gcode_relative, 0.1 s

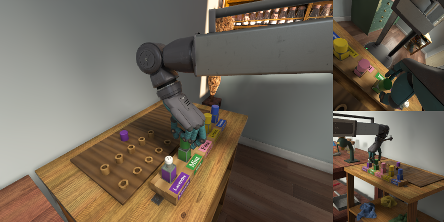R 637 108 100, 15 0 -99, -99 -1 -15, 40, tips 15 19 122, 23 74 123, 6 75 123, -8 32 78, -18 32 70. Camera 498 428 367, 47 -75 -46, -85 -52 -2

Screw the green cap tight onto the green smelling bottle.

G91 G1 X-0.2 Y-0.1 Z-0.4 A0.0 B0.0 C-1.1 S27.9
M100 (index) 0.0 -2.4 0.0
M100 (middle) -0.1 -1.5 0.0
